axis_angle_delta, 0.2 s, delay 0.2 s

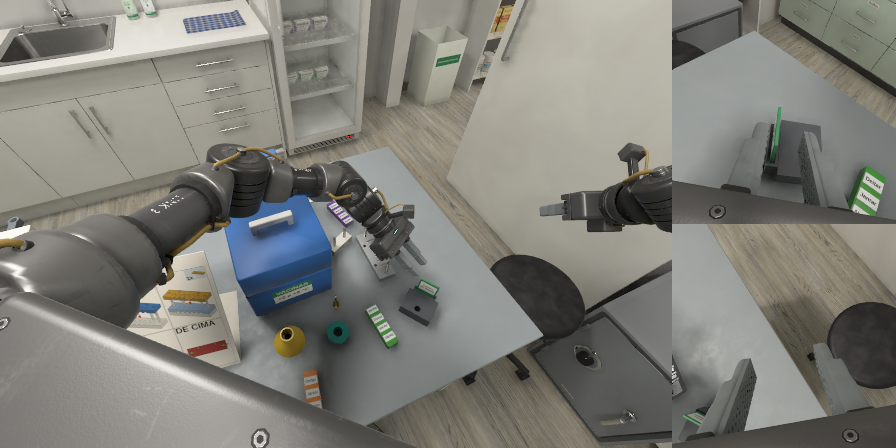R 647 -279 304, 54 20 -81, 35 -94 0, 50. L 536 -43 131, -24 -79 -56, -96 29 1, 27. Base. Head 19 52. Camera 121 24 771, 58 20 -79, 32 -95 0

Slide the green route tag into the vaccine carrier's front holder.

right position: 0.0 0.0 0.0
left position: -0.5 -2.2 -3.3; rotation: 0.16 0.46 0.87 3.8; gripper: 1.3
